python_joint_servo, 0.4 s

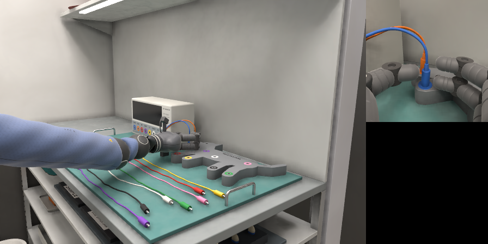R joints 43 2 -90 69 21 -5 138, 799 455 959, 57 82 -7, 82 -58 -1, 20, tips 0 -22 159, 15 21 160, -15 21 160. Torso joints 934. Base. Camera 853 -629 1230, -7 98 -19, 100 7 0
arm.servo_j([0.755, 0.034, -1.567, 1.199, 0.374, -0.089, 2.414])
arm.gripper.move(0.020)
arm.move_thumb(0.000, -0.022, 0.159)
arm.move_index(0.015, 0.021, 0.160)
arm.move_middle(-0.015, 0.021, 0.160)
torso.move(0.934)
base.move(0.000, 0.000, 0.000)

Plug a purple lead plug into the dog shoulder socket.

arm.servo_j([0.787, 0.109, -1.579, 1.326, 0.316, -0.154, 2.399])
